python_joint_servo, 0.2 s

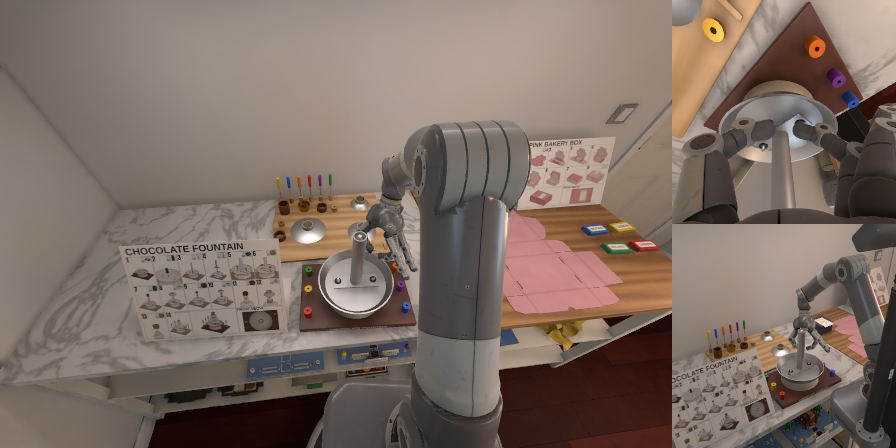R joints -8 28 -8 102 -10 80 102, 526 56 138, -28 14 -95, -65 -76 8, 21, tips 0 -23 158, 30 121 160, 0 21 160, -30 124 157. Torso joints 770. Base. Camera 22 160 782, 70 3 -71, 4 -100 0
arm.servo_j([-0.135, 0.487, -0.134, 1.778, -0.169, 1.394, 1.785])
arm.gripper.move(0.021)
arm.move_thumb(0.000, -0.023, 0.158)
arm.move_index(0.030, 0.121, 0.160)
arm.move_middle(0.000, 0.021, 0.160)
arm.move_ring(-0.030, 0.124, 0.157)
torso.move(0.770)
base.move(0.000, 0.000, 0.000)

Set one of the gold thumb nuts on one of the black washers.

arm.servo_j([-0.132, 0.550, -0.133, 1.679, -0.178, 1.435, 1.776])
arm.move_index(0.030, 0.125, 0.156)
arm.move_ring(-0.030, 0.125, 0.157)
